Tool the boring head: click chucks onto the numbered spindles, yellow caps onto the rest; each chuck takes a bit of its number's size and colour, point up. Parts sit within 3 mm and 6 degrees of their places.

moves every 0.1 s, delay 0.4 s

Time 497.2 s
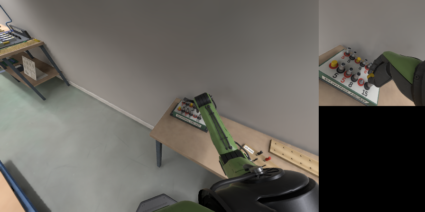C549 R566658376502600503549497587007t513536624i523558625m505559625r489543556e573622282 E483549

R500509500t505524490i498487495
R500505500500499500500
R500502500
hold
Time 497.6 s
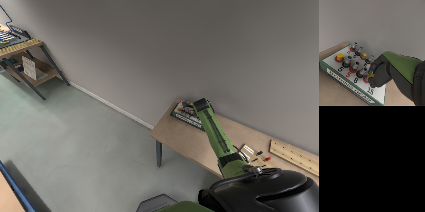C549 R565665376501600503545497589007t513536624i523558625m505559625r489543556e572624280 E483549

hold
R500506498500499500500
R500512497500498500500
R500517496500498500500
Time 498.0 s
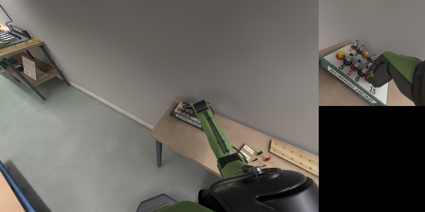C549 R565667376502600503544497590007t513536624i523558625m505559625r489543556e572624280 E483549

R500522495499498500500
R500522495t505525489i498488495m501488495
hold
R501521496
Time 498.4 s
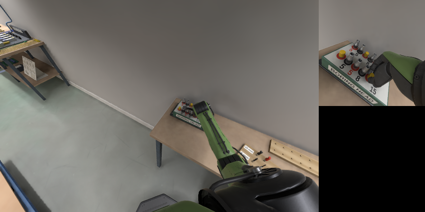C549 R565668377502600505542495591007t513537624i523558625m505559624r489543556e572624280 E483549

hold
Rt504526488i498485495
R500524499496500501500t504527487m499486494
R500526500i497485494
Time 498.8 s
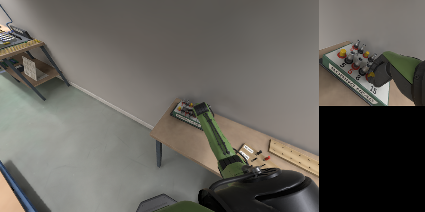C549 R565668377502600506541494591007t515538623i524559625m506561624r489543556e573624280 E483549

R500524501
R501524500
hold
hold
R501515501
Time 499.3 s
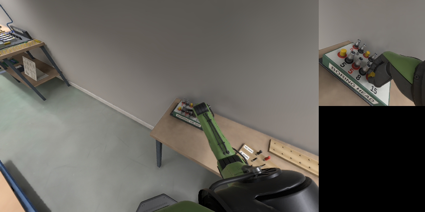C549 R565669378502600506540494591006t514537623i524557624m505560623r489543556e572625282 E483549

R502508504497502500500
R502500506497503501500
R502494507498503501500
R501494507
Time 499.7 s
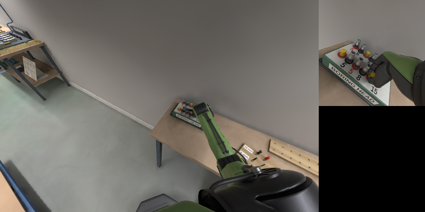C549 R565669378502600506540494591006t514537623i524557624m504559623r489543556e572624282 E483549

R501495506501500500500
hold
hold
R500496506t502517495i499495498m500495498
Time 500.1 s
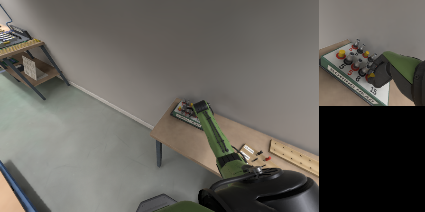C549 R566668377502600502544498590007t514534624i523555624m505557623r489543556e571624281 E483549

Rt499500500i500499500m499500500
Rt500499500i500502500m500502500
Rt501499499i500504500m500504500
Rt501500499i500505500m500505500
Ri500503500m500502500
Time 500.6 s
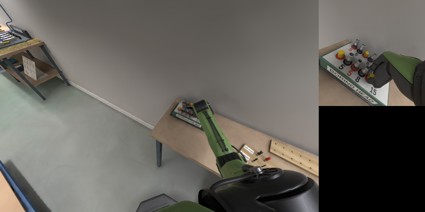C549 R566668377502600502544498590009t513532625i523555624m505557624r489543556e571624282 E483549

hold
hold
R500496501500501500500t501504499
R500490501500502500500
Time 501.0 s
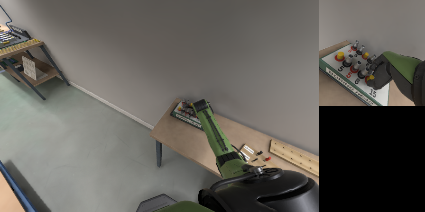C549 R566667378502600503544497590018t513527624i523559624m504561623r489543556e571623282 E483549

R500481500500503500500t502505498
R500471500500504500500
R499470500500505500500t501501500i500501501m501501501r500499502
R499477500500504500500t500498501i500503501m501502501r500499505
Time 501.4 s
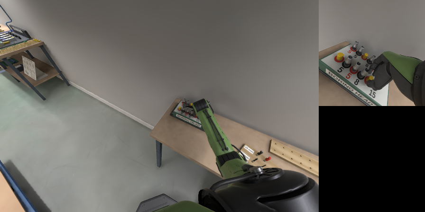C549 R566665378501600503545497589018t513527624i523559624m505561623r489543556e571623282 E483549

R500487500i500503501m501503501r500499506
Rt500499501i500503501r501499506
R500499500m501502501r501499505
Rr501499504
